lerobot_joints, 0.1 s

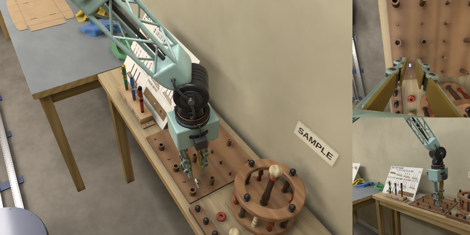R joints 29 49 93 3 34 68, 789 -415 58, 7 0 -100, 98 -17 7, 26. Torso joints 144. Camera 453 -895 869, 35 61 -71, 87 -49 0
{"j1.pos": 29.4, "j2.pos": 48.7, "j3.pos": 93.3, "j4.pos": 3.2, "j5.pos": 34.3, "j6.pos": 67.6, "grip.pos": 15, "t1.pos": 143.8}

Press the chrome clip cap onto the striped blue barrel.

{"j1.pos": 29.3, "j2.pos": 49.3, "j3.pos": 93.7, "j4.pos": 3.1, "j5.pos": 32.9, "j6.pos": 67.7, "grip.pos": 15, "t1.pos": 143.7}
